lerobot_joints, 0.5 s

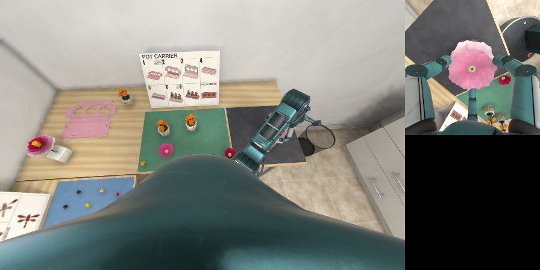R joints 42 31 98 -11 -90 -166, 435 -350 168, 0 0 -100, -50 86 0, 89, tips 0 -53 153, 45 26 152, -46 26 153. Torso joints 685. Base. Camera 93 0 778, 45 0 -89, -1 -100 0
{"j1.pos": 42.1, "j2.pos": 30.8, "j3.pos": 97.9, "j4.pos": -11.4, "j5.pos": -90.1, "j6.pos": -166.2, "grip.pos": 60, "thumb_x.pos": 0.0, "thumb_y.pos": -53.5, "thumb_z.pos": 152.6, "index_x.pos": 45.0, "index_y.pos": 26.0, "index_z.pos": 152.4, "middle_x.pos": -45.7, "middle_y.pos": 26.4, "middle_z.pos": 152.7, "t1.pos": 685.3, "forward.pos": 0.0, "left.pos": 0.0, "turn_left.pos": 0.0}

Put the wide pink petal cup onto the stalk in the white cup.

{"j1.pos": 42.0, "j2.pos": 29.1, "j3.pos": 95.9, "j4.pos": -11.5, "j5.pos": -86.3, "j6.pos": -165.4, "grip.pos": 50, "thumb_x.pos": 0.0, "thumb_y.pos": -51.4, "thumb_z.pos": 152.6, "index_x.pos": 41.9, "index_y.pos": 24.5, "index_z.pos": 152.3, "middle_x.pos": -42.6, "middle_y.pos": 24.9, "middle_z.pos": 152.6, "t1.pos": 685.3, "forward.pos": 0.1, "left.pos": 0.0, "turn_left.pos": 0.0}
